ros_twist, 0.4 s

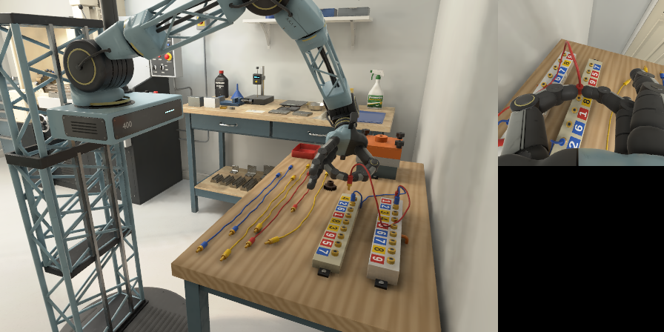R 744 83 1018, 18 -85 -50, -98 -22 2, 5, tips 0 -17 158, 30 95 176, 0 11 161, -30 95 177. Base. Camera 775 -762 1350, -32 88 -35, 94 34 0

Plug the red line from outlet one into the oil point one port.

twist: {linear: {x: 0.018, y: 0.028, z: -0.094}, angular: {x: -0.11, y: -0.03, z: -0.11}}
gripper: {position: 0.000}
thumb: {thumb_x: 0.000, thumb_y: -0.015, thumb_z: 0.012}
index: {index_x: 0.000, index_y: -0.012, index_z: 0.007}
middle: {middle_x: 0.000, middle_y: 0.023, middle_z: 0.023}
ring: {ring_x: 0.000, ring_y: -0.011, ring_z: 0.006}
cmd_vel: {linear: {x: 0.000, y: 0.000}, angular: {z: 0.000}}
